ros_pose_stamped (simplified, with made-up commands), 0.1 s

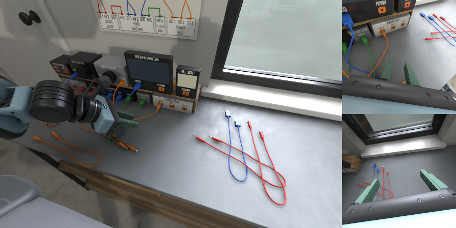R 505 -343 264, 69 11 -71, 15 -99 -1, 110. L 482 236 86, 53 -46 -72, -66 -75 -1, 30. Base. Head 17 46. Camera 231 24 429, 67 21 -72, 29 -96 0
right_pose: {position: {x: 0.5050, y: -0.3433, z: 0.2637}, orientation: {x: -0.922, y: -0.069, z: -0.379, w: 0.033}}
right_gripper: {position: 0.1100}
left_pose: {position: {x: 0.4824, y: 0.2361, z: 0.0858}, orientation: {x: 0.867, y: -0.327, z: 0.354, w: 0.129}}
left_gripper: {position: 0.0295}
base: {forward: 0.0000, left: 0.0000, turn_left: 0.000}
head: {pan: 0.299, tilt: 0.799}

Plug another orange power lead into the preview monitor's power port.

right_pose: {position: {x: 0.5050, y: -0.3433, z: 0.2637}, orientation: {x: -0.922, y: -0.068, z: -0.379, w: 0.033}}
left_pose: {position: {x: 0.4510, y: 0.2452, z: 0.0867}, orientation: {x: 0.822, y: -0.423, z: 0.342, w: 0.169}}
base: {forward: 0.0003, left: 0.0000, turn_left: 0.000}
